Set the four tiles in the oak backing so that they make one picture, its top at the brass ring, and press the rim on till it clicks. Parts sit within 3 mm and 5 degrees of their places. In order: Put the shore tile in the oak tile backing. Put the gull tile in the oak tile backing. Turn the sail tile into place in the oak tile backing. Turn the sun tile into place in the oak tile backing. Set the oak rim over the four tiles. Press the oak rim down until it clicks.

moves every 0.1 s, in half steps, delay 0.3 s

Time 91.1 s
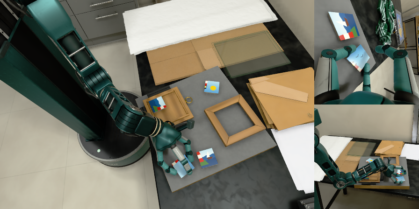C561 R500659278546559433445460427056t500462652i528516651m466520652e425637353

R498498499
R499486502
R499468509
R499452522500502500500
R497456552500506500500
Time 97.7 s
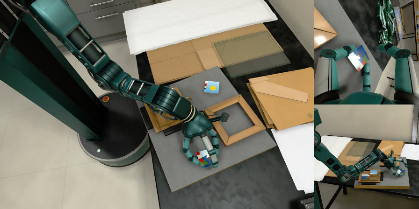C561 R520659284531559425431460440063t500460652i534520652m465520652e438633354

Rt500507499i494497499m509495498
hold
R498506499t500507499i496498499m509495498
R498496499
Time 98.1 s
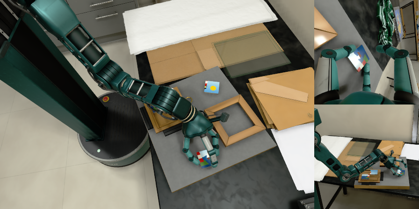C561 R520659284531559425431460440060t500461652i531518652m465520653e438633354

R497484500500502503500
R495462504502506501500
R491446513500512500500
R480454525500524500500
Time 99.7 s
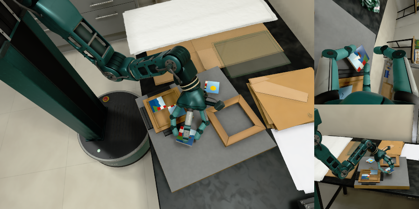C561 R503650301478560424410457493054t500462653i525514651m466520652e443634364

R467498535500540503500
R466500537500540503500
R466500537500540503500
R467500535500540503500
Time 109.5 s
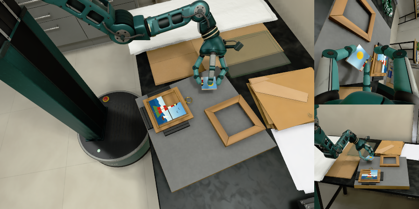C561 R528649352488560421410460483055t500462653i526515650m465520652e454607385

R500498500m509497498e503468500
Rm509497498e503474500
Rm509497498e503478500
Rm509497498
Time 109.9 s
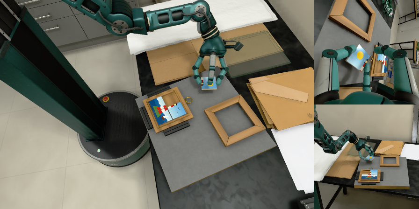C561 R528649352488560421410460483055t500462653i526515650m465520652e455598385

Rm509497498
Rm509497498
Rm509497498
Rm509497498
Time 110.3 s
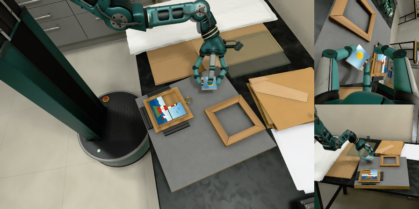C561 R528649352488560421410460483055t500462653i526515650m465520652e455593385

Rm509497498
Rm509497498
R497498500500496500500m509497498
R496498499500492500500m509497498
R490500497499486502500m509497498
R486500495499478502500m509497498
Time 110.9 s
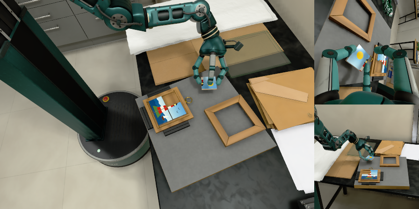C561 R528649352488560421410460483055t500462653i526515650m465520652e455594385

R479500495499470502500m509497499
R475498494498464499500m509497499
R471498492498460499500m509497498
R471500492499460502500m509497498
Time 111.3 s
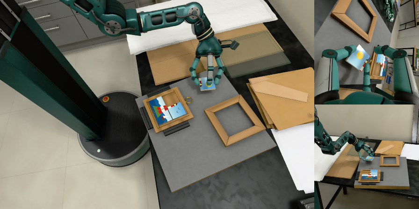C561 R526649352497560420413459472055t500462653i526515650m465520652e449598384

R473500490499460502500m509497498
R474500491499460502500m509498498
R474500491497460500500m509498498
R473500493497460500500m509498498
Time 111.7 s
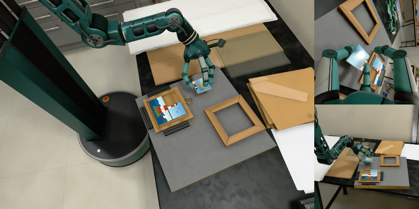C561 R521649350519559422424459450055t500462653i526515650m465520652e433606381

R471500492499460502500m509498498
R471500492499460502500m509498498
R474500491498460503500m509498498
R474500491496460502500m509498498
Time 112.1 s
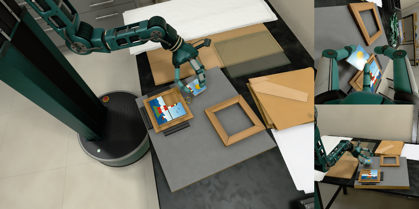C561 R516649349540559430441458431055t500462653i526515650m465520652e418609378

R474500491497460500500m509498498
R471500492499460502500m509498498
R474498491499460502500m509498498
R474498491499460502500m509498498
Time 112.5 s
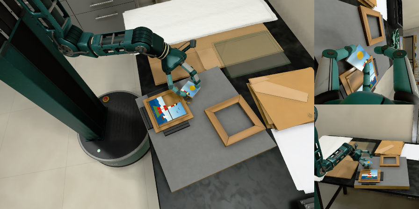C561 R511649347558559443464456418055t500462653i526515650m465520652e408610377

R474500491497460500500m509498498
R474500491497460500500m509498498
R476500492499460502500m509498498
R474500491499460502500m509498498
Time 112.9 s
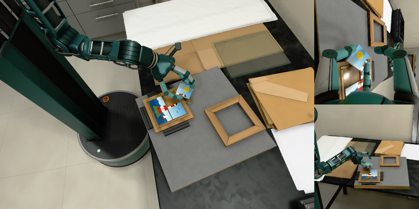C561 R506649346571559461488456411055t500462653i526515650m465520652e402610379

R474500491499460502500m509498498
R473500493499460502500m509498498
R474500491499460502500m509498499
R474502491499462502500m508498499
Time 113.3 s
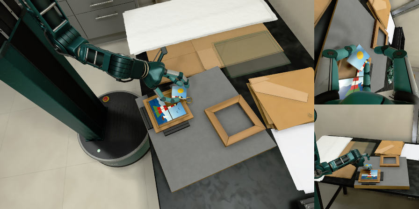C561 R501649345579559483514455412055t500462653i526515650m465520652e404610379

R479504492499466502500m509498498
R482508494499472502500m509497498
R486512495499480502500m509497498
R491514499499486502500m509498498
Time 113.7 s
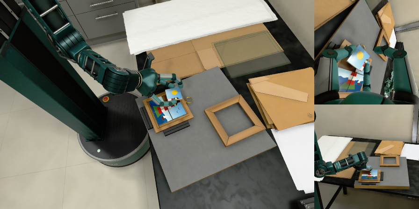C561 R495649344581559504538454420055t500462653i526515650m465520652e408610375

R496512499m509498498
R498508499499498502500m509498498
Rm509498498
Rm509498498
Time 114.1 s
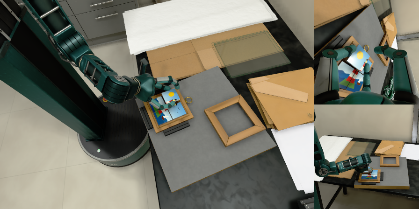C561 R493652344579560515549454426055t500462653i526515650m465520652e411610371

Rm509498498
Rm509498498
Rm509498498
R500502503500498500500m509498498
R499506504500496500500m509498498
R500510503500496500500m509498498
R500512500m509498499
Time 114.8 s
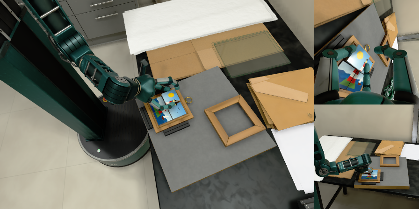C561 R493652344579560515549454426055t500462653i526515650m465520652e411610371

R500508500m509498499
R500506500m509498498
Rm509497498
Rm509497498
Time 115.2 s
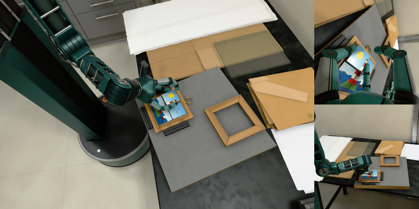C561 R493655344578560517551454427055t500462653i526515650m465520652e412610370

Rm509498498
Rm509498498
Rt500506499m508498499
Rt500502499m503499499
R498502499t500499500m499500500
Ri501501500
R500500500
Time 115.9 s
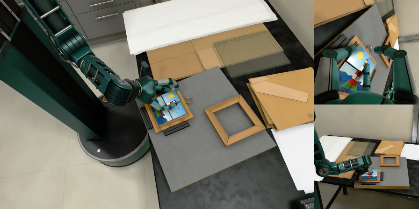C561 R493655344578560517551454427055t500462653i526515650m465520652e412610370

R500490500t500498500i502501500m499500500
R503480500t500495500i503502500m497502500
R512472494501508498500t500490500i512507501m492505500
R527468487501518498500t500486500i517510502m488507500
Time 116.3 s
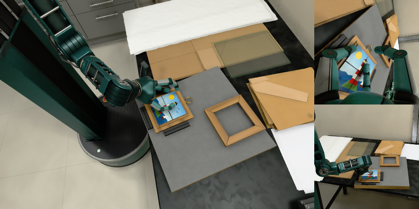C561 R493655344578560517551454427057t500462652i527516650m464521652e412610370

R540476479503528500500t500484500i520512502m485509500
R550484475502536501500t500483500i519511501m484509500
R554492473502538501500t500483500i518510500m483510500
R554494473503538500500t500482500i517510500m483510500
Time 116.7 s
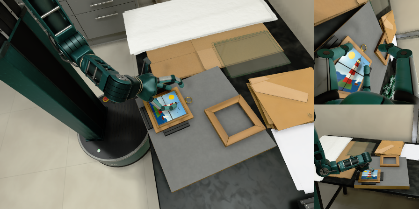C561 R496649342580560510544454423081t500450653i539523652m456526652e412610370

R554496473503538500500t500485500i517510500m484509500
R554496473503540500500t500484500i514508500m489506500
R553496472503540500500
R553496472503538500500
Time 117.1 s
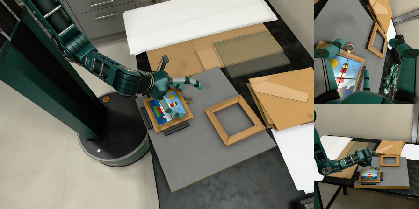C561 R507648336579560490523456413128t500428653i561535653m435537653e415609369

R554496473503538500500
R554496473503538500500
R554496473503538500500
R554494473502538501500
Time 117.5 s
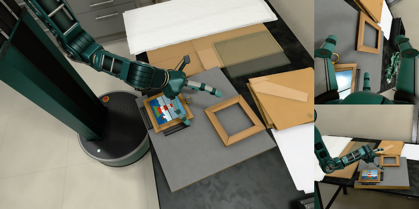C561 R518647330574561470498458409147t500415653i573542653m427542653e420608368

R554496473502538501500
R553496472502538501500
R553496472503538500500
R554496473503538500500
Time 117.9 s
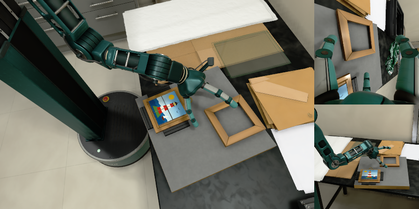C561 R529646323562562452474460412147t500415653i573542653m427542653e428606366

R554496473503538500500
R553498475503538500500
R547500477503534500500
R539504481502528501500
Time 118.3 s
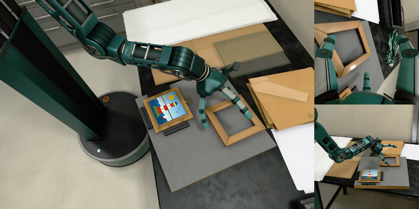C561 R540646317547563438451461422147t500415653i573542653m427542653e441601363

R527508487502520501500
R516510492502512501500
R508510496
R504506498500502500500
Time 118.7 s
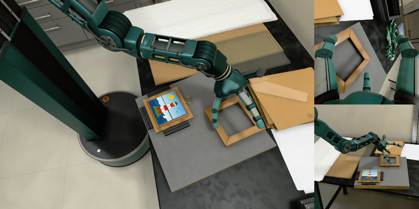C561 R549646312532564430434462435147t500415653i573542653m427542653e455592361

hold
hold
hold
hold
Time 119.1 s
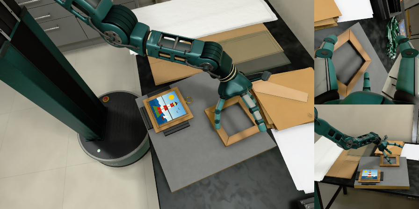C561 R550648311529565429432462438147t500415653i573542653m427542653e460588360

Rt500500499i501501499m499500499
Rt500494497i506503497m495503497
Rt500486491i513508492m487508492
Rt500479485i519511487m482511487
Rt500482486i517510487m483510487
hold
Rt500496496
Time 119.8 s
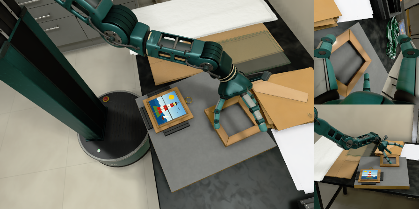C561 R550648311529565429432462437147t500410650i577545650m422545650e460588360

hold
hold
R498506499t500507506i496498503m505497503
R498514499t500506505i495497503
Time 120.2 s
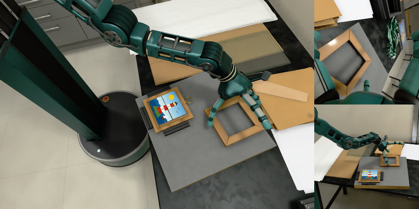C561 R550648311529565429432462437147t500392636i594554638m406554638e460588360

R498520499m505497503
R500520500t500504503i496498502m505497503
R500520500t500503503i496498503
R499518502t500501501i497498502
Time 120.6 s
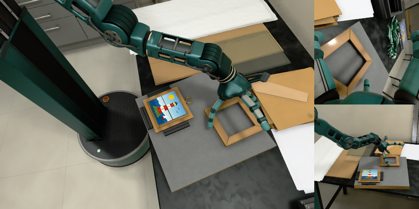C561 R550650311529565429432462437147t500397640i591552640m410552640e461587360

R500512500t500504502i492496504m507496504
R500508500t500504503i496497504m503498503
R500504500t500509506i492496506m507496506
Rt500506505i492496507m496502498
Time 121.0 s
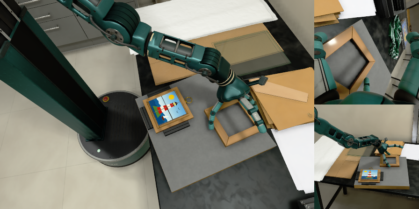C561 R550654311529565429432462438147t500400642i587550642m414550642e462586360

Rt500497498i490494507
Ri490494504
Ri489494502
Rt500506503i498499501m505497503
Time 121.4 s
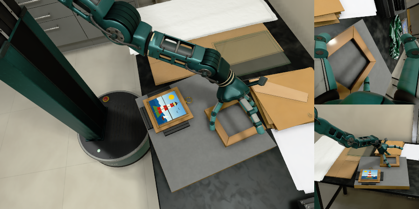C561 R550654311529565429432462437147t500405646i578545649m415549644e463585359

Rt500511506i496498503m510494506
Rt500507505i497498500m505497504
Rt500501500i497498500m501500500
Rt500503501i494497501m505497503
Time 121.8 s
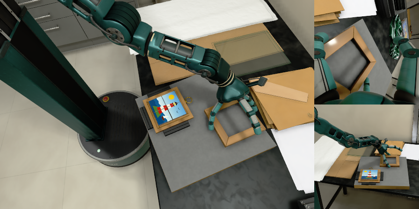C561 R550655311529565429432462437147t500403645i570540652m415549644e463585359

Rt500507503i491495503m510494505
Rt500508504i490494503m511494506
Rt500510505i490494501m513493507
hold
